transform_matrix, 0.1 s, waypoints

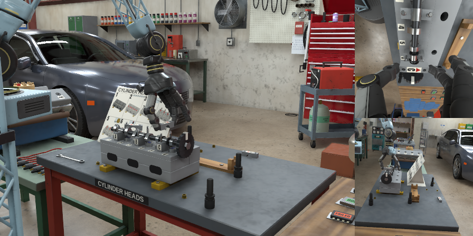R 384 -439 222, -5 -22 -97, 96 -27 1, 66, tips 0 -45 175, 30 95 177, 0 44 178, -30 94 176. Camera -808 -1011 524, 89 39 -21, 40 -92 0
matrix: 0.262 0.964 -0.051 0.384 0.938 -0.267 -0.222 -0.439 -0.227 0.010 -0.974 0.222; gripper: 0.066; thumb: 0.000 -0.045 0.175; index: 0.030 0.095 0.177; middle: 0.000 0.044 0.178; ring: -0.030 0.094 0.176

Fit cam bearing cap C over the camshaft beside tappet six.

matrix: 0.251 0.966 -0.057 0.385 0.941 -0.257 -0.219 -0.440 -0.226 0.001 -0.974 0.216; gripper: 0.052; thumb: 0.000 -0.029 0.172; middle: 0.000 0.019 0.173; ring: -0.030 0.094 0.177
